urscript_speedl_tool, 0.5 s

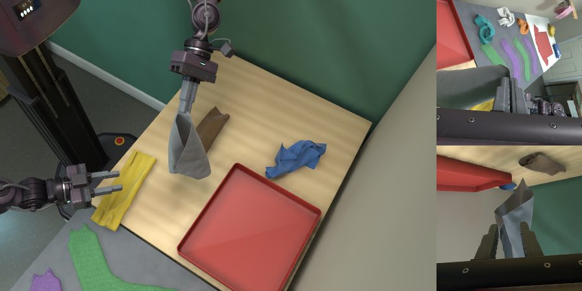R -257 976 425, 91 27 30, -31 0 95, 32. L -62 750 513, -22 53 -82, -67 -69 -27, 2. Base. Camera 1957, 2 88 48, 100 -2 0

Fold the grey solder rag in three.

speedl(in_tool([0.000, -0.001, -0.011, 0.09, 0.00, 0.02]), a=5) # right
rq_move(182) # right
speedl(in_tool([-0.013, -0.003, -0.014, 0.10, 0.37, -0.21]), a=5) # left
rq_move(255) # left
set_base([0.000, 0.000, 0.000])
